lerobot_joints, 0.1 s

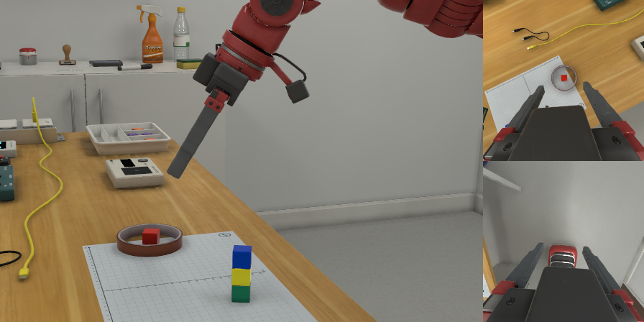R joints -20 34 0 1 0 -35 20, 693 44 371, 0 0 -100, 0 -100 0, 80. L joints 61 7 23 21 43 -25 2, 210 730 121, 19 46 -87, 93 -38 0, 80. Torso joints 771. Camera -611 932 327, 92 -32 -24, -32 -95 2
{"right_j1.pos": -20.0, "right_j2.pos": 34.3, "right_j3.pos": 0.0, "right_j4.pos": 0.7, "right_j5.pos": 0.0, "right_j6.pos": -35.3, "right_j7.pos": 20.0, "right_grip.pos": 100, "left_j1.pos": 60.9, "left_j2.pos": 7.1, "left_j3.pos": 23.0, "left_j4.pos": 20.8, "left_j5.pos": 43.5, "left_j6.pos": -25.5, "left_j7.pos": 2.0, "left_grip.pos": 100, "t1.pos": 771.2}

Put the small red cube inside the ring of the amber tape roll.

{"done": true}
